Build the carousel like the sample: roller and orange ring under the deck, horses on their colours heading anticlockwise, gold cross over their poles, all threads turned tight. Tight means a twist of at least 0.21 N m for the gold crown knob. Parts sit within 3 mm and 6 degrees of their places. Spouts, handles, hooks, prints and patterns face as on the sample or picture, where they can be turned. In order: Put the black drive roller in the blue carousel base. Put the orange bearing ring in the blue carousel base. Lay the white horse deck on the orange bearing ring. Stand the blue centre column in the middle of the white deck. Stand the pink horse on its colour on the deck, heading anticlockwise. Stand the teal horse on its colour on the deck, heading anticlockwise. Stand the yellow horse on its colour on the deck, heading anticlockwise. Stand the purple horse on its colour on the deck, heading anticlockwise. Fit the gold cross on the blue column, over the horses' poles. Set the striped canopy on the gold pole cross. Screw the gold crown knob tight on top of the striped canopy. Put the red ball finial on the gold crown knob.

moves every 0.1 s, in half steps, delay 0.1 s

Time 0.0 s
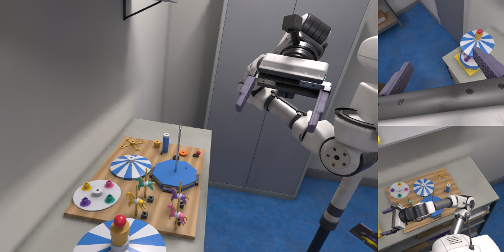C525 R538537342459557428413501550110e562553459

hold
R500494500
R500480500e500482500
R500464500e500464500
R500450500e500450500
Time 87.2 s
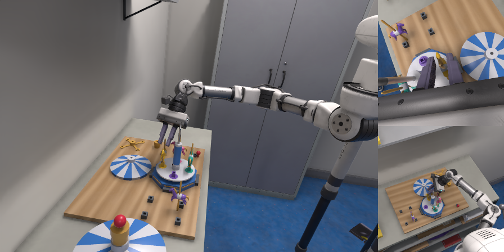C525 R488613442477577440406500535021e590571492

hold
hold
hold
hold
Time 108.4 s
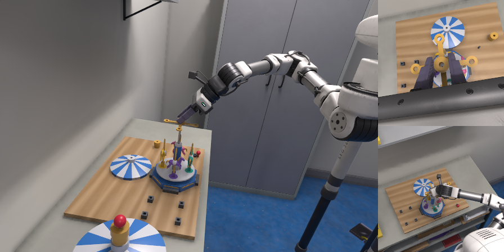C525 R500588443437577502503500600026e609534496

hold
R498502500
R498506500
R498510500
R498512500
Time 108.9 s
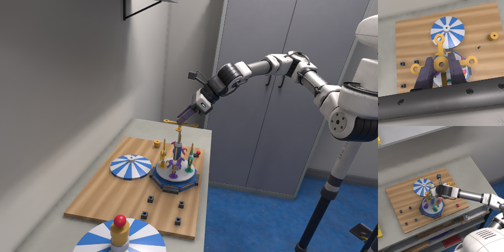C525 R500589444437577503503499600026e609535496

R500512500
R500512500
R500510500
R500512500
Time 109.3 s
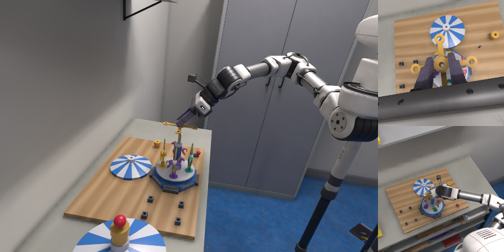C525 R500591444437577503503500600026e609536496

R500512500
R500512500
R500510500
R500508500
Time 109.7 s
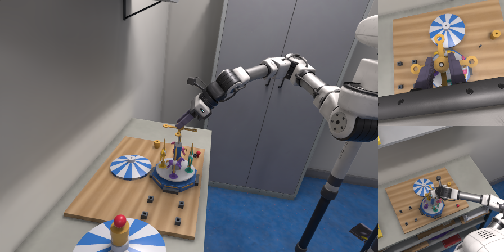C525 R500593444437577503503500600026e608537496

hold
hold
hold
R500512500
R500528500
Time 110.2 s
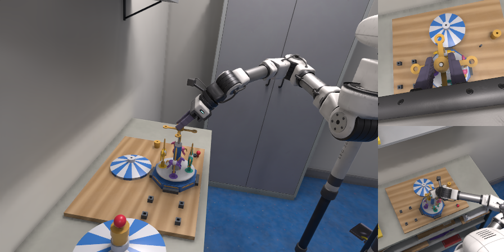C525 R500595444437577502503500600026e608538496

R500542500
R500546500
R500540500
R500528500
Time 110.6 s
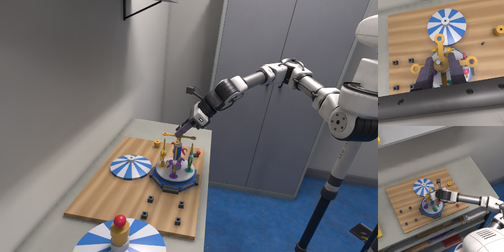C525 R500603444436577502503500600026e607543497

R500516500
hold
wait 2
R500502500
R502506500
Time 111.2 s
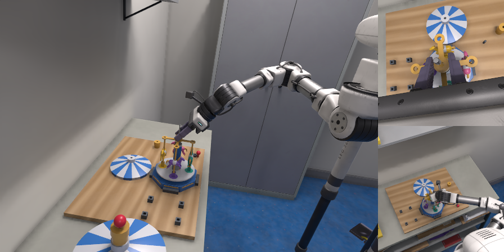C525 R500605444436577502503500600026e607545497

R502510500
R500512500
R500512500
R500512500
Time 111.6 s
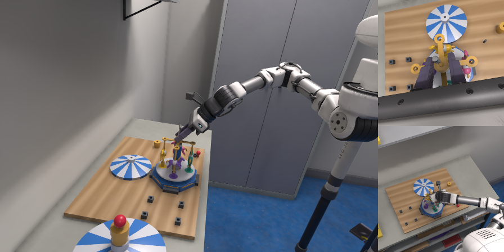C525 R500607443436577502503500600026e606546498

R500508500
R500504500
Re500496500
hold
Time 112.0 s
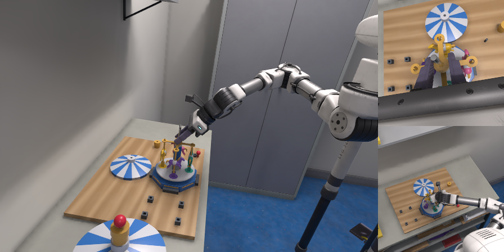C525 R500608443436577502503500600026e606547498

hold
R500500500500500500513
hold
hold
